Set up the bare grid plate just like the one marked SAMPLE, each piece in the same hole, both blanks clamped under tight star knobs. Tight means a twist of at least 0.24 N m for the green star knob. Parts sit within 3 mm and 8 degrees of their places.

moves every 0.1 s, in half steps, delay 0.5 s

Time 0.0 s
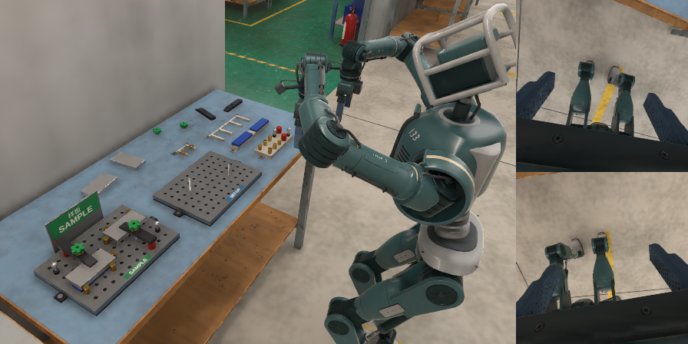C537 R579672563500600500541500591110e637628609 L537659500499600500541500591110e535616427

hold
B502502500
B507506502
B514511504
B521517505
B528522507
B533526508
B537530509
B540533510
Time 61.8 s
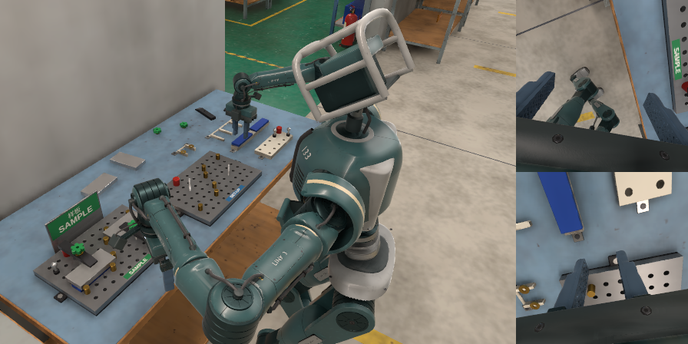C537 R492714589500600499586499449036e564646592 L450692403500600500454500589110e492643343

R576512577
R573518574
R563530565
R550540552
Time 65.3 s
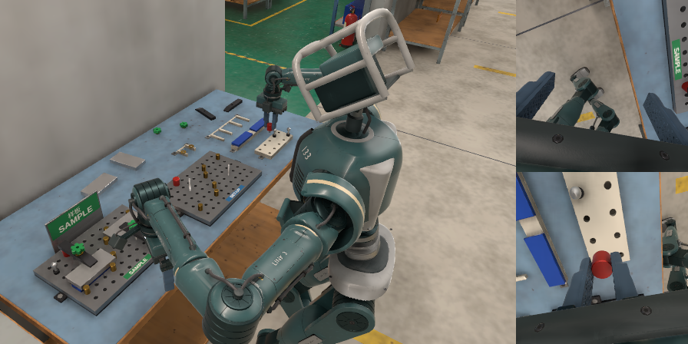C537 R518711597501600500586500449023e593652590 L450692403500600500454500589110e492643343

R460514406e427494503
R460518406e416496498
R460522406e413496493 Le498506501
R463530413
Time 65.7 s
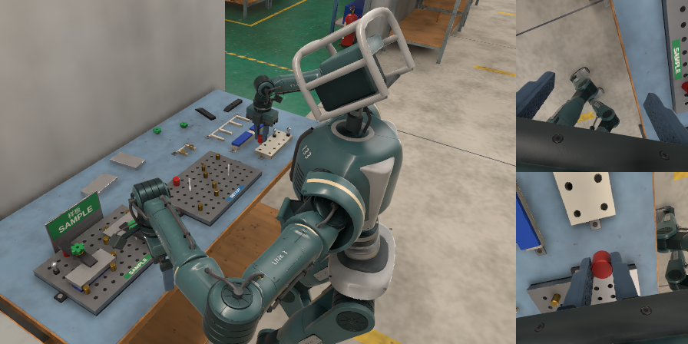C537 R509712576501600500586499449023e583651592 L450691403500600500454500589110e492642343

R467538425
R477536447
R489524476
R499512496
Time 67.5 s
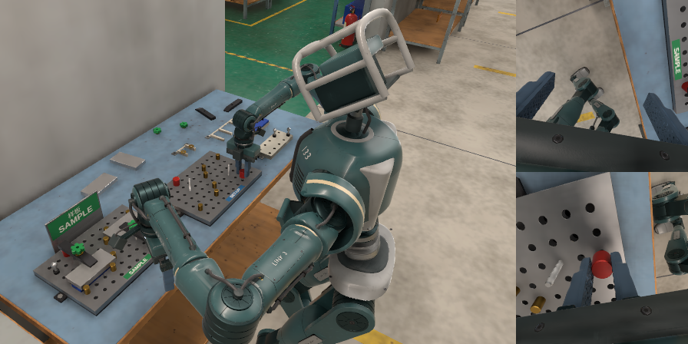C537 R494726541501600500586499449023e548652589 L450692403500600500454500589110e492643343

R500510500
R500510500
hold
hold
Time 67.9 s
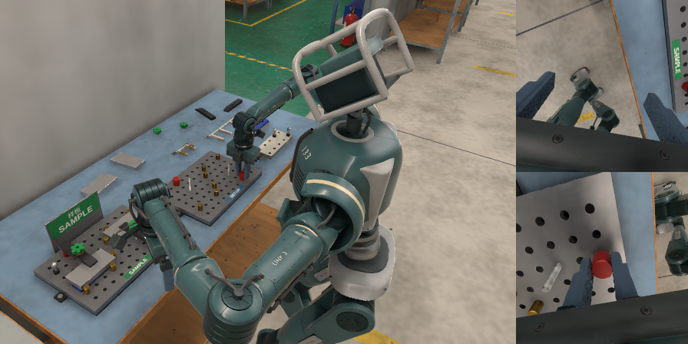C537 R494728541501600500586499449023e548653589 L450692403500600500454500589110e492643343

R500502500500500500510
R500498500
R500484500
R501466504
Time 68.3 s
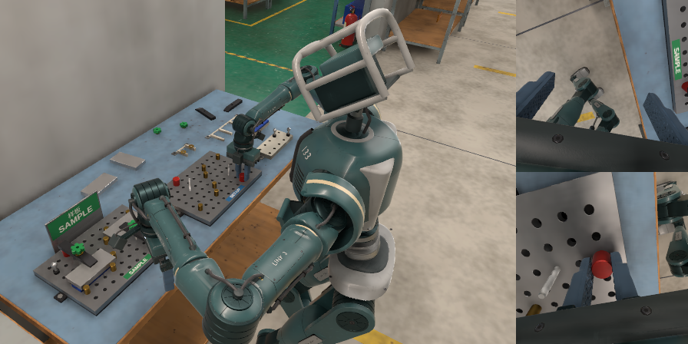C537 R494730541501600500586499449023e548653589 L450692403500600500454500589110e492643343

R512454528
R521452554
R532462578
R537474591
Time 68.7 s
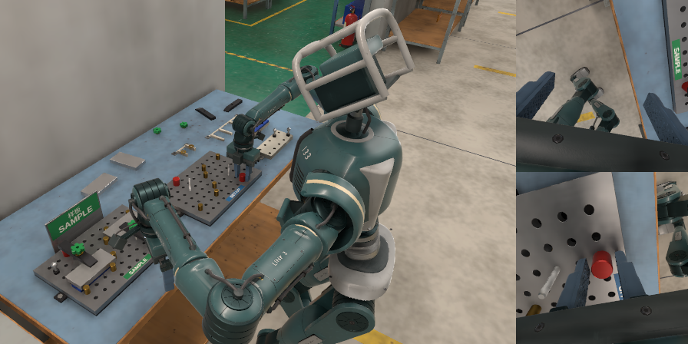C537 R494729541501600500586499449033e548653589 L450692403500600500454500589110e492643343

R539484597
R539488597
R539492597
R539494599
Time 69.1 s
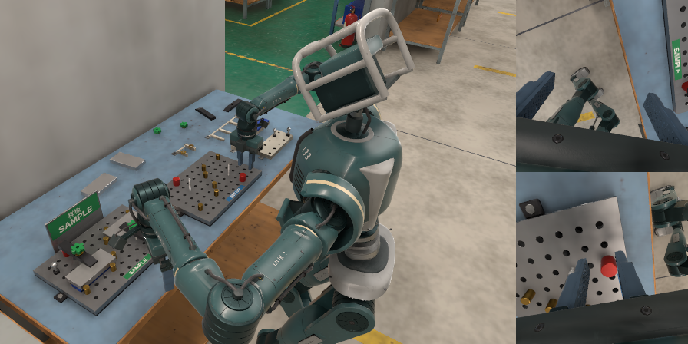C537 R497720549500600500586499449033e555650591 L450692403500600500454500589110e492643343

R541498598
R539502597
R539506597
R539508597
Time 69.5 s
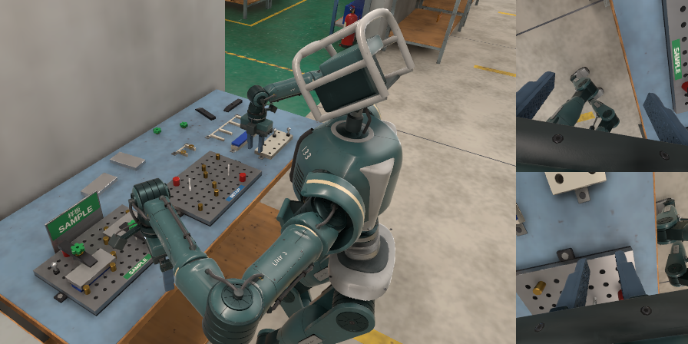C537 R506716570500600499586499449033e575651593 L450692403500600500454500589110e492643343

R539512597
R537518593
R533532582
R525544565
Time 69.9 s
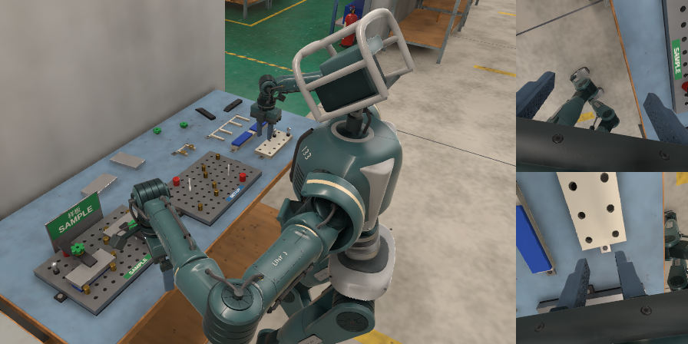C537 R514716592500600499586499449033e588652591 L450692403500600500454500589110e492643343

R515546537
R504544511
R500538500
R499528498
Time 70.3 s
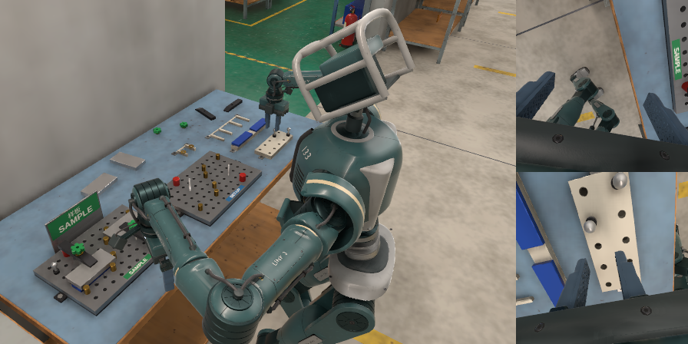C537 R523720613501600499586499449033e593652590 L450692403500600500454500589110e492643343

R500516500
hold
hold
hold
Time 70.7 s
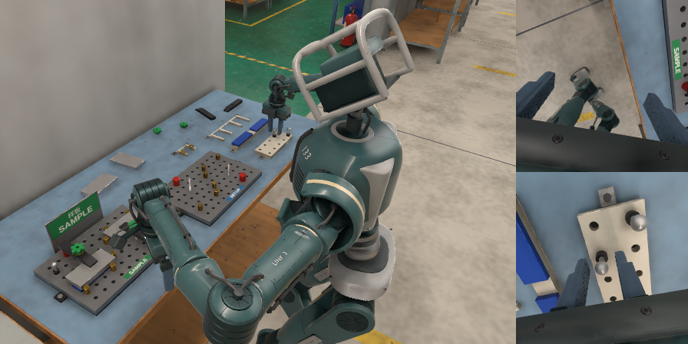C537 R526730619501600499586499449033e591653590 L450692403500600500454500589110e492643343

hold
R500500500500500500467
hold
hold
hold
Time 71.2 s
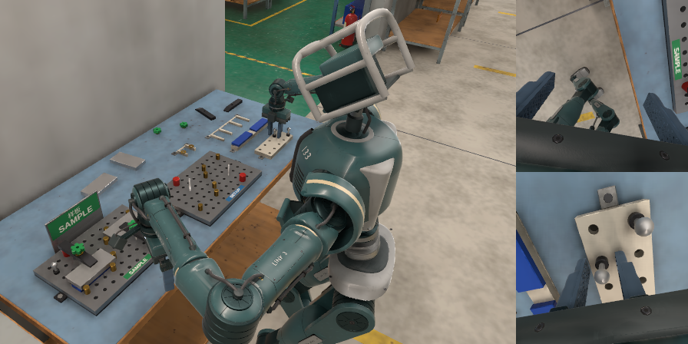C537 R526732620501600500586499449033e590653591 L450692403500600500454500589110e492643343

hold
hold
R500498500
R499490498
R499480498
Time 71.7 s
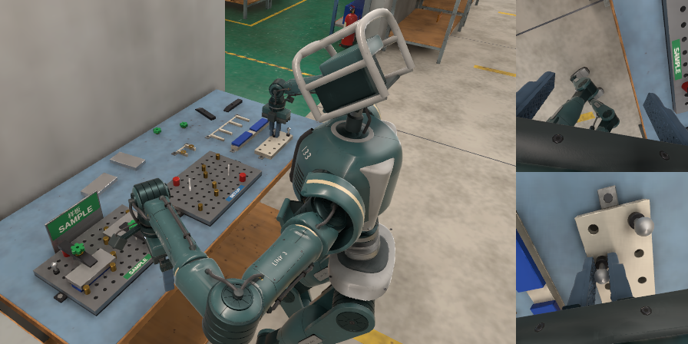C537 R526732620501600500586499449016e590653591 L450692403500600500454500589110e492643343

R500474500
R497468497
R479458478500498500500
R461454456499496498500
R446458438499496498500
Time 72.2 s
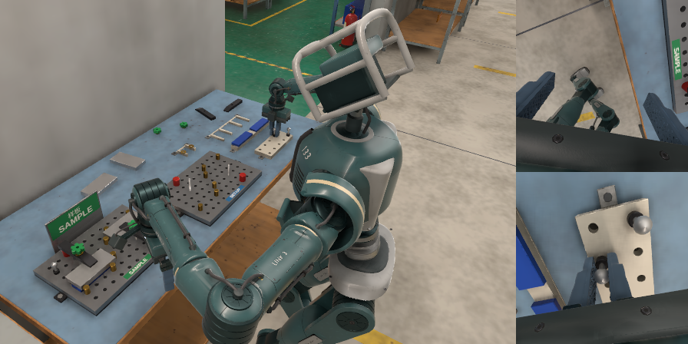C537 R526731619501600500586499449015e590653591 L450692403500600500454500589110e492643343

R439468428498494501500
R435476423498494501500
R432480422500494500500
R432484422500494500500
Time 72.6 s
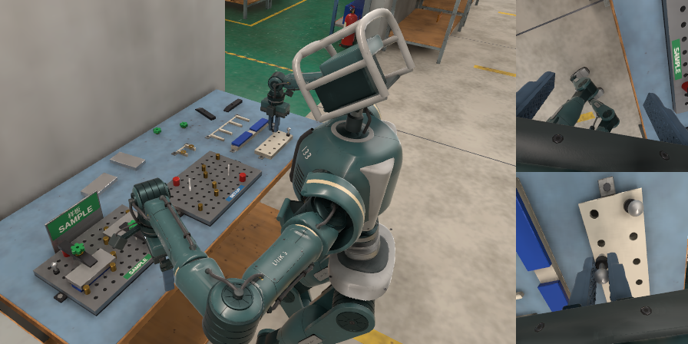C537 R522723616501600500586499450015e591653590 L450691403500600500454500589110e492643343

R432486422
R432488422500496500500e430492501 Le500502500
R432490422500494500500e425490497
R432490422498494501500e425492493
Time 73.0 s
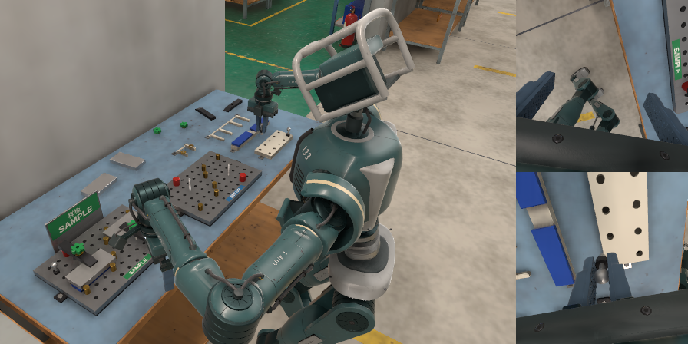C537 R509716600501600499588499453015e584652592 L450691403500600500454500589110e492643343

R432492422498494501500
R432492422501494502500
R432494422501494502500
R434498422500494500500
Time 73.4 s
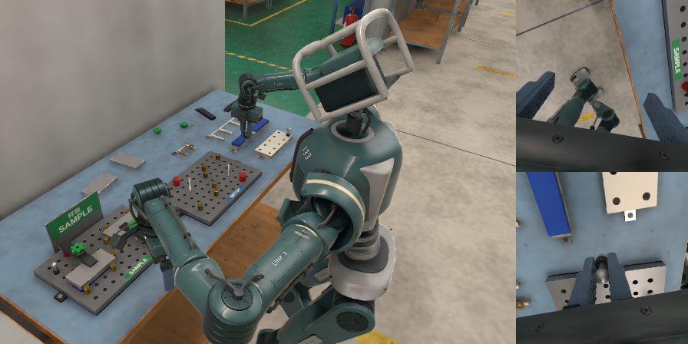C537 R494713583501600500590499456015e570652593 L450691403500600500454500589110e492643343

R432500422498494501500
R432500422498494501500
R432500422500494500500
R431504420501494502500e422498447
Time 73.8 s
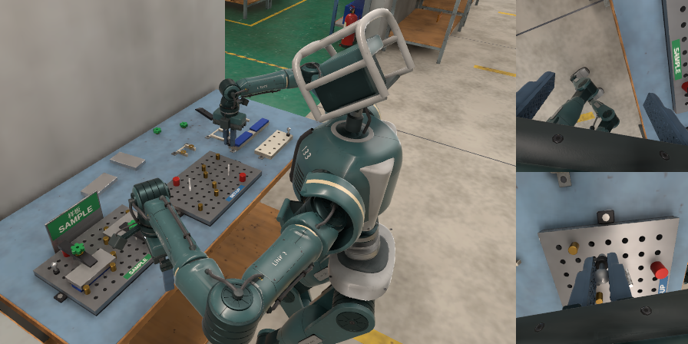C537 R479712566501600500592499461015e552651590 L450692403500600500454500589110e492643343

R434508422501494502500e427500443
R435510423501494502500e429502436
R432514422500494500500
R433520424498494501500
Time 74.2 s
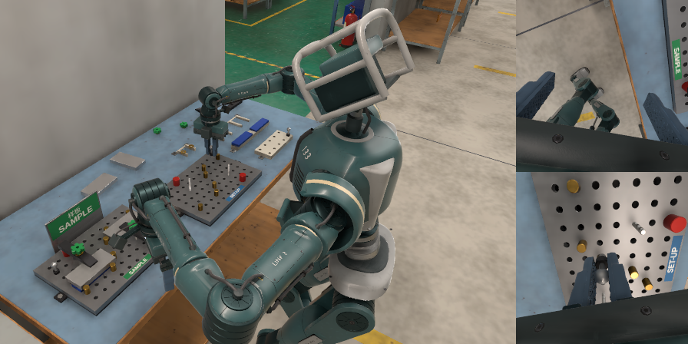C537 R464712549502600499594498465015e533651583 L450692403500600500454500589110e492643343

R439530428499496503500
R450544442501496502500
R463554456
R479542476501498502500
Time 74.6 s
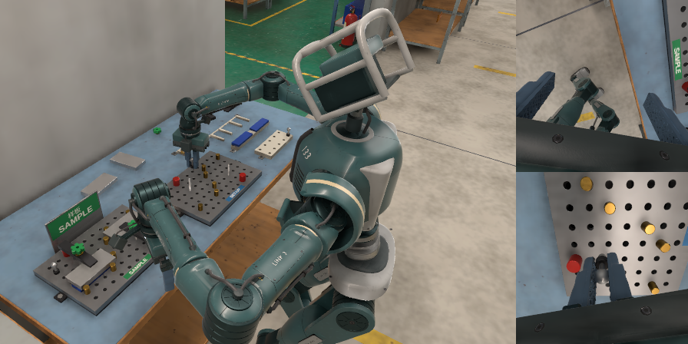C537 R449714532501600500595499469015e516652569 L450692403500600500454500589110e492643343

R492522494
R499508503
hold
hold
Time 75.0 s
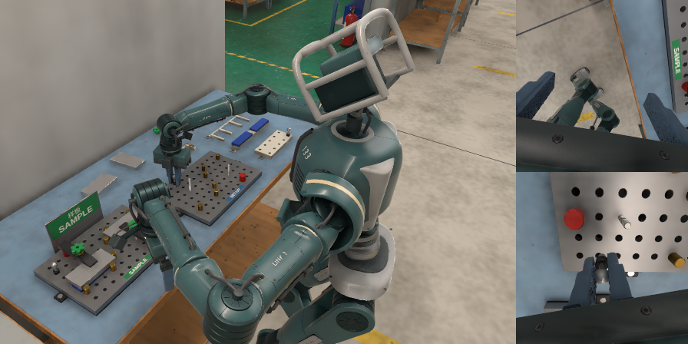C537 R437722517502600499596498472015e504656552 L450692403500600500454500589110e492643343

hold
R501502502
R501504502
R500506500
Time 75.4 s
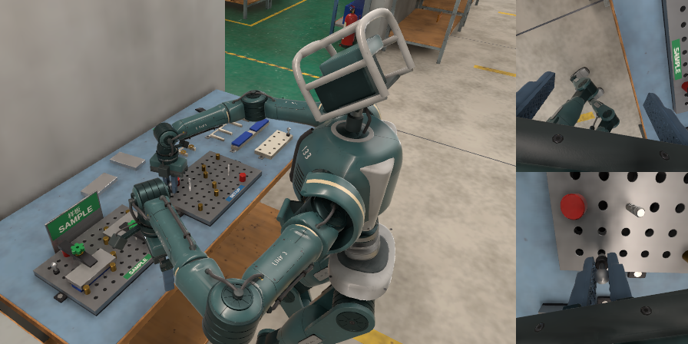C537 R435726515501600500596499473015e501659547 L450692403500600500454500589110e492643343

R498508501
R500510500
R500510500
R500508500
R500508500
R500510500
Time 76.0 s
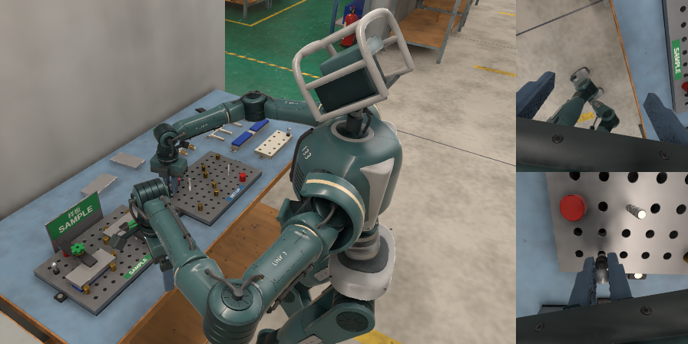C537 R435727516501600500596499473015e502660547 L450692403500600500454500589110e492643343

R500510500
R500510500
R500508500
R500506500
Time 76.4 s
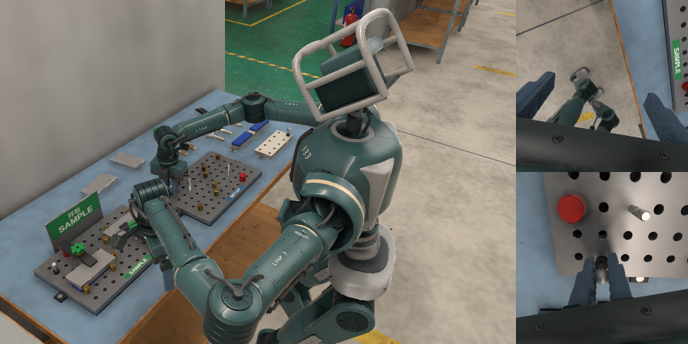C537 R435729516501600500596499473015e501661547 L450692403500600500454500589110e492643343

hold
hold
R500502500500500500513
R500498500
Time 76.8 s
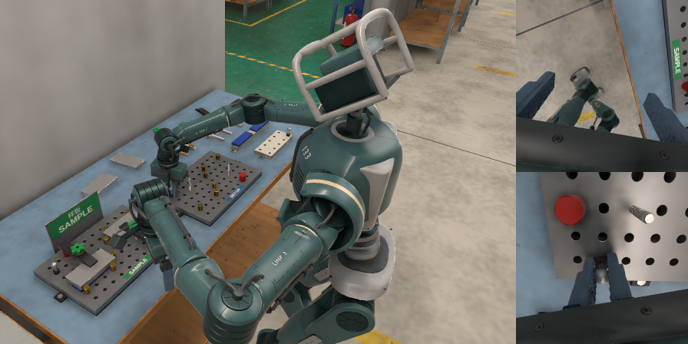C537 R435731516501600500596499473015e501662546 L450692403500600500454500589110e492643343

R500488500
R500472500
R500462500
R503454503
R520450520
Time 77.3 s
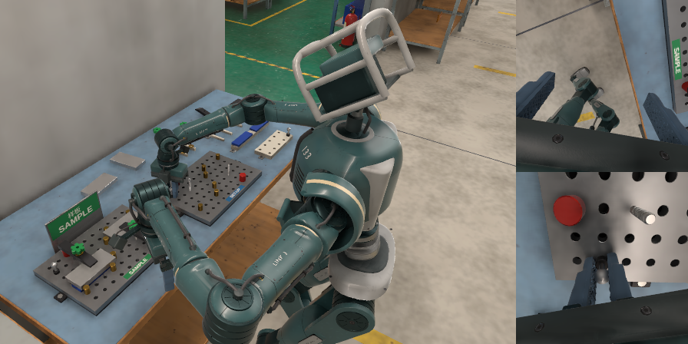C537 R435732516501600500596499473016e501662546 L450692403500600500454500589110e492643343

R541452543
R557462560
R566474568
R570482573
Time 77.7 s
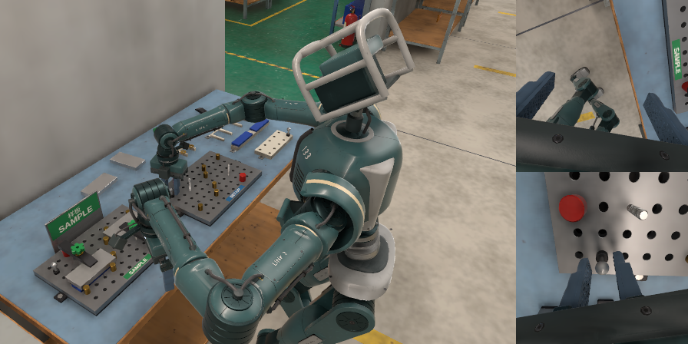C537 R435727516501600500596499473028e502659547 L450692403500600500454500589110e492643343

R573484574
R573488574
R573490574
R573492574
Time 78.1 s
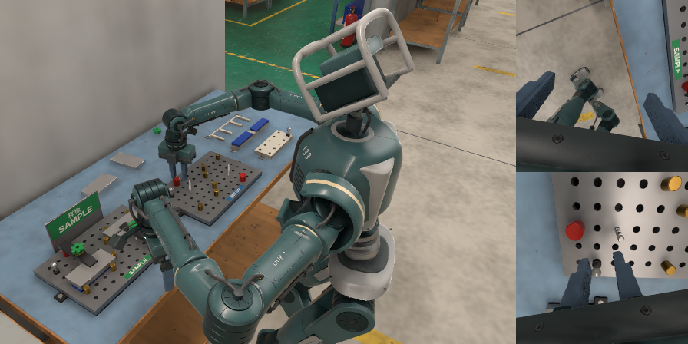C537 R443716524500600500596500473028e508654560 L450692403500600500454500589110e492643343

R571494575
R571496575
R573496574
R573498574e586494527
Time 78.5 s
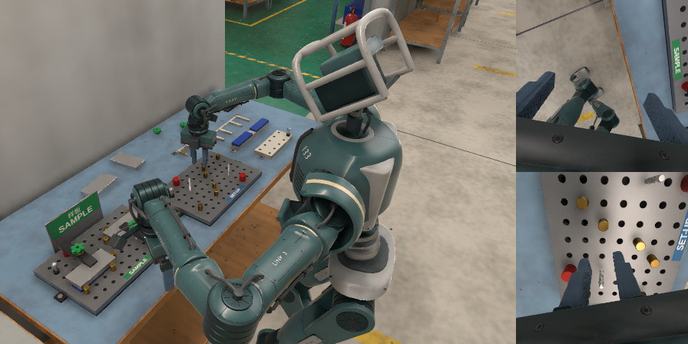C537 R459713540500600500596500473028e524651576 L450692403500600500454500589110e492643343

R573500574
R572500572
R573502574
R573502574
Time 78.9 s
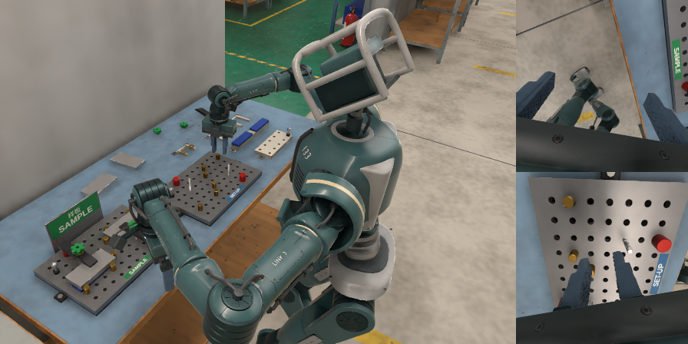C537 R475711556500600500596500473028e543651587 L450692403500600500454500589110e492643343

R573504574
R571504575
R571506575
R573510574
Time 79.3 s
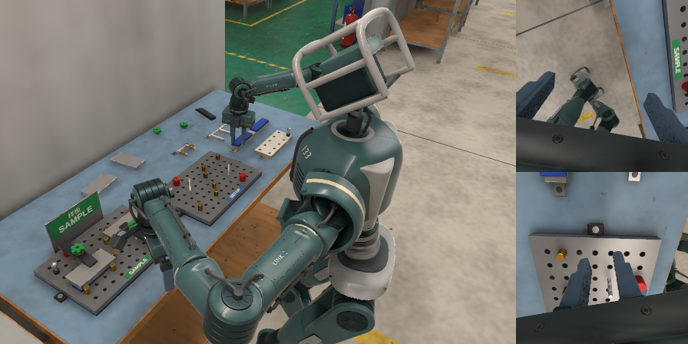C537 R491711572500600499596500473028e563651592 L450692403500600500454500589110e492642343

R573512574
R572512572
R572516572
R570520571e541506485
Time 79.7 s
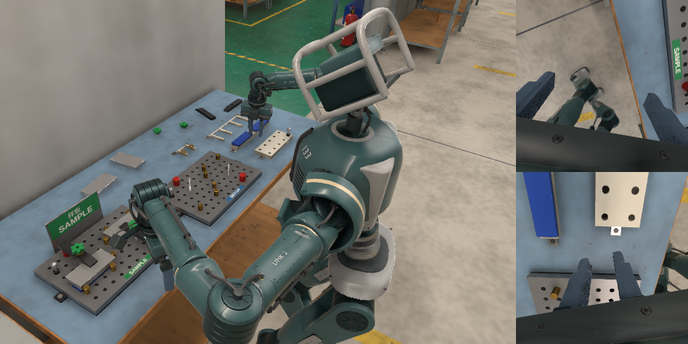C537 R507712588500600499596500473028e581651592 L450692403500600500454500589110e492643343

R569528569e534506488
R559540558e520506491 Le498502501
R544550546
R525550527
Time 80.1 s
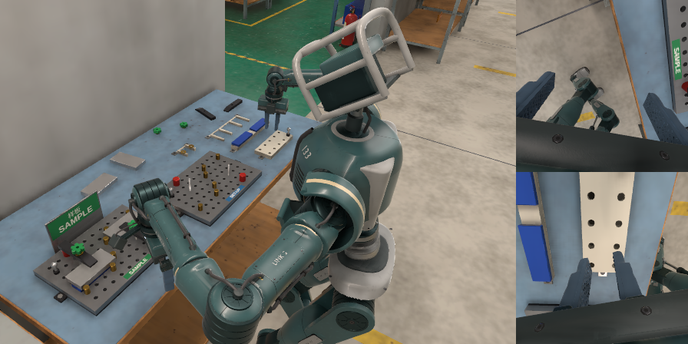C537 R523714604500600499596499473028e595651589 L450692403500600500454500589110e492643343

R509546507
R500536500
R499528498
R500516500
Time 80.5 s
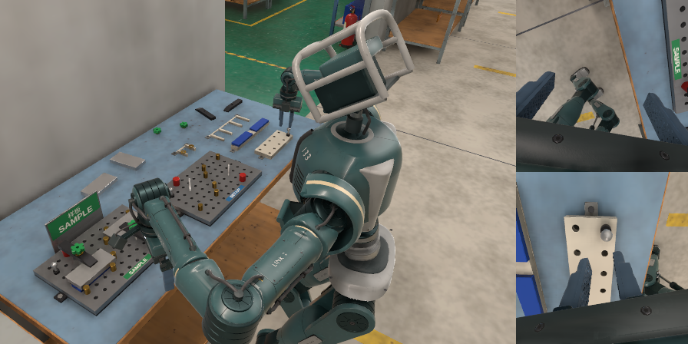C537 R537720619501600499596499473028e603652586 L450691403500600500454500589110e492643343

hold
hold
hold
hold
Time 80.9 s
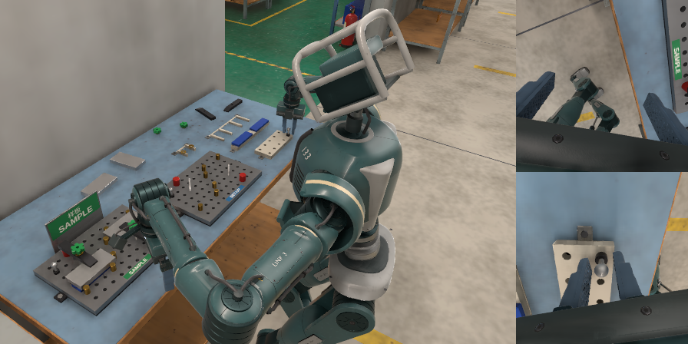C537 R540730622501600499596499473028e602652587 L450692403500600500454500589110e492643343

R497500499
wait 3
R500500500500500500472
hold
hold
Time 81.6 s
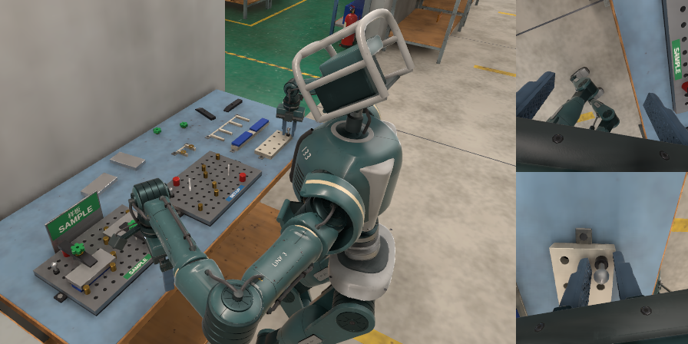C537 R540732622501600499596499473028e601652587 L450692403500600500454500589110e492643343

hold
hold
hold
R500494500
R500486500
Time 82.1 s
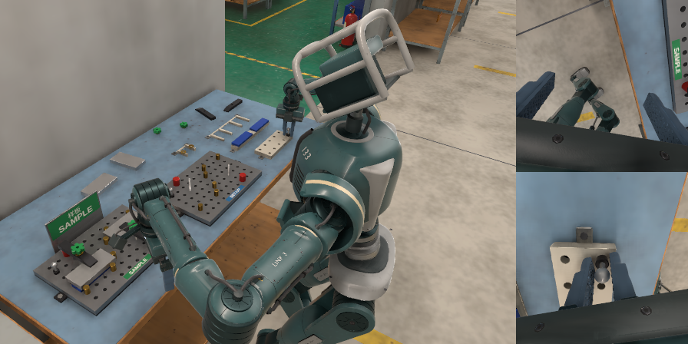C537 R540732622501600499596499473016e601653587 L450692403500600500454500589110e492643343

R500476500
R502470499
R490466484
R469464456
R451468433
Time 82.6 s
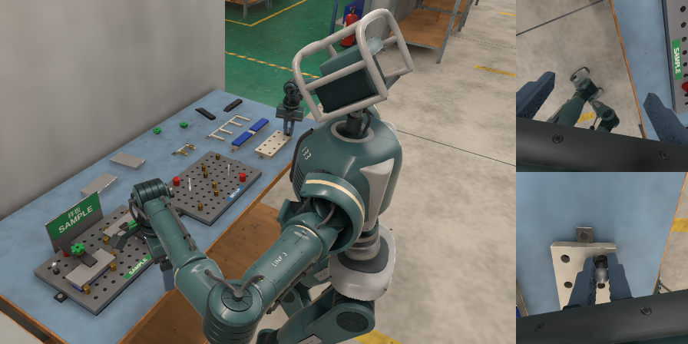C537 R540731622500600499596499473015e601652587 L450692403500600500454500589110e492643343

R441478419
R439486411
R437490408
R438492409
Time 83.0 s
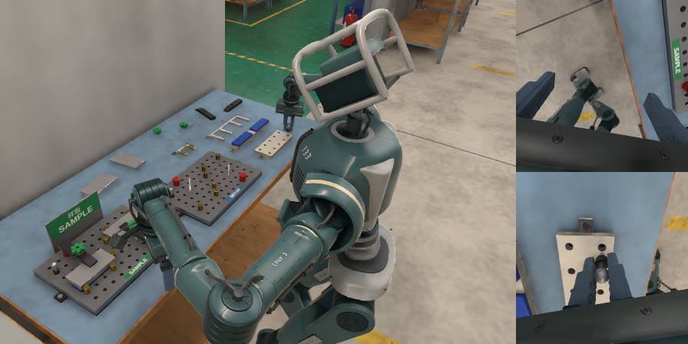C537 R538725620500600500596500473015e603652586 L450691403500600500454500589110e492643343

R436496410
R436500410
R436500410e426498513 Le502500499
R436502410e419494512
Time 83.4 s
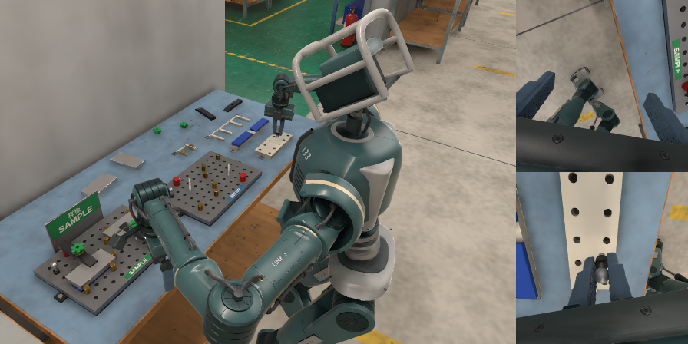C537 R526720601501600500596499473015e599652588 L450692403500600500454500589110e492643343

R436506410
R442516414
R448524425
R462526446
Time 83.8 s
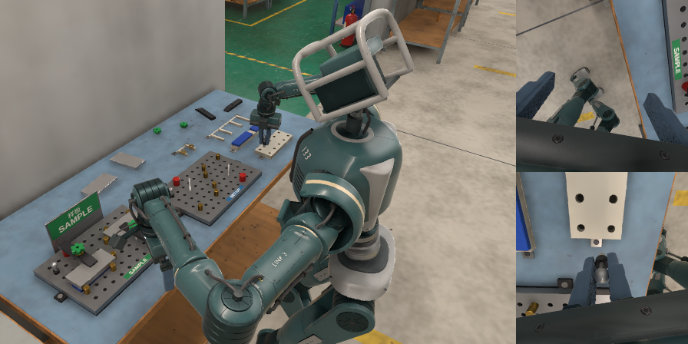C537 R512720582501600500596499473015e587653591 L450692403500600500454500589110e492643343

R483520476
R496512495
hold
hold
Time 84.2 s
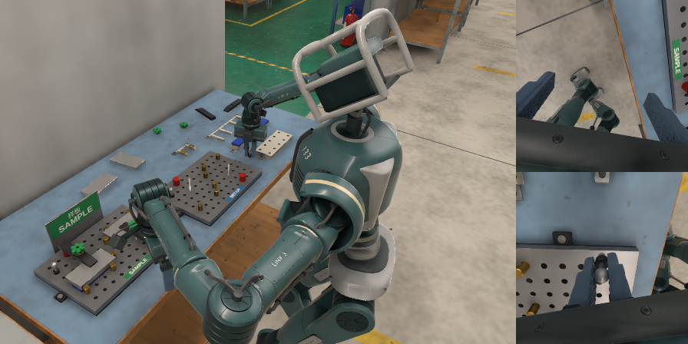C537 R499722563501600500596499473015e568653593 L450692403500600500454500589110e492643343

hold
R501500502
R501502502
R500506500
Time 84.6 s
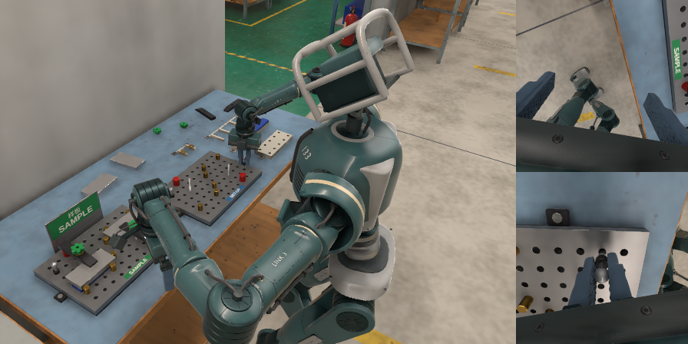C537 R495726557501600499596499473015e560655592 L450691403500600500454500589110e492643343

R500508500
R500510500
R500510500
R500510500
R500508500
